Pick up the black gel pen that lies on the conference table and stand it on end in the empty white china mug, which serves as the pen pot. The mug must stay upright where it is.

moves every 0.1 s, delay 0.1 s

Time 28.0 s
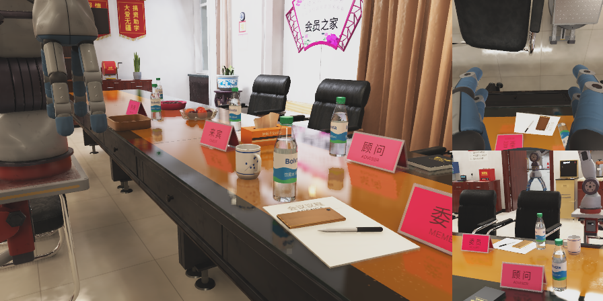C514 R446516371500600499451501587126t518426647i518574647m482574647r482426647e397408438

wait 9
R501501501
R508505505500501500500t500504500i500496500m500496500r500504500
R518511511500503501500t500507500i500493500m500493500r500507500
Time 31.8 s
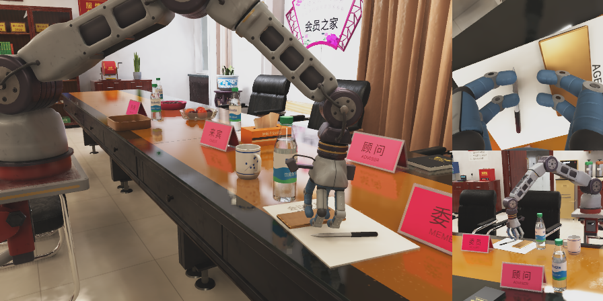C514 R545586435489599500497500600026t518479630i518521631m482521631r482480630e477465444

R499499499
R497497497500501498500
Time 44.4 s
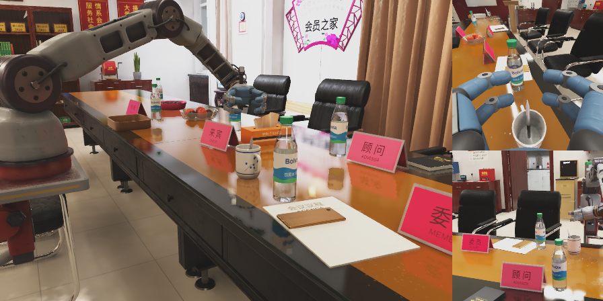C514 R512535535518525405402500481041t518471631i518528631m482529631r482472631e447471532

hold
hold
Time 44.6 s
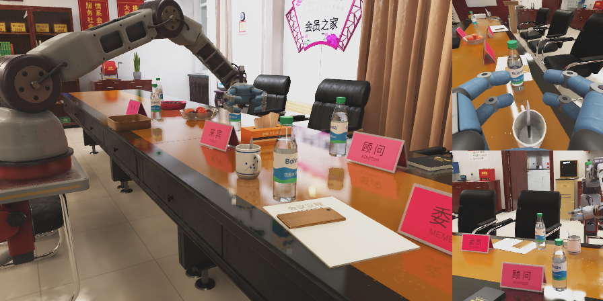C514 R512535535518525405402500481042t518471631i518529631m482529631r482471631e447471532

hold
hold
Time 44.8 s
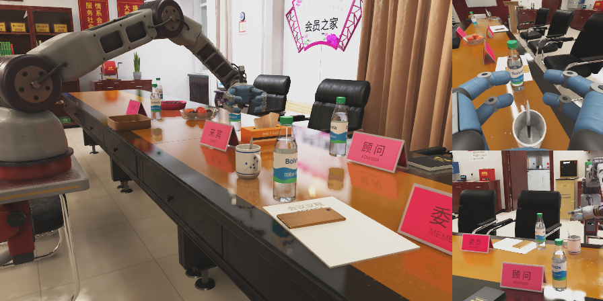C514 R512535535518525405402500481042t518471631i518529631m482529631r482471631e447471532

hold
hold
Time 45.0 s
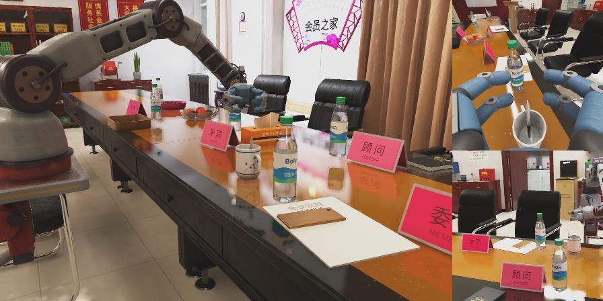C514 R512535535518525405402500481042t518471631i518529631m482529631r482471631e447471532

hold
hold
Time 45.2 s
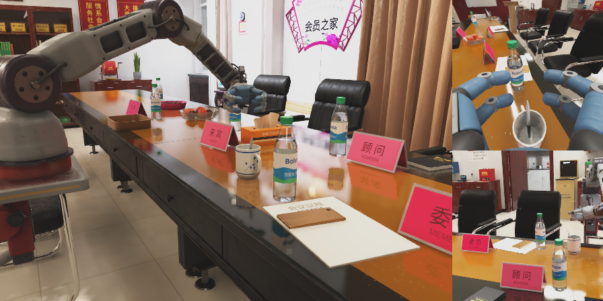C514 R512535535518525405402500481042t518471631i518529631m482529631r482471631e447471532

done
